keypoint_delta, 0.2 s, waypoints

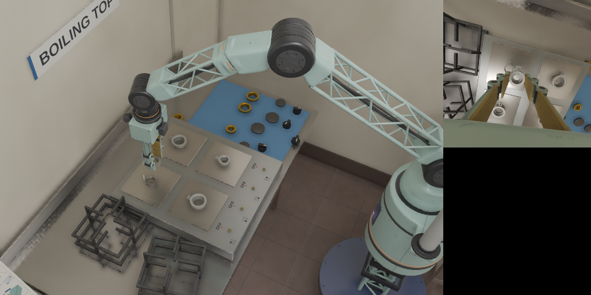R -196 1383 1066, 1 100 2, 35 -2 94, 44. Camera 2376, 3 78 63, 100 -3 0

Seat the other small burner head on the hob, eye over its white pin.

R484534473495499508500501484
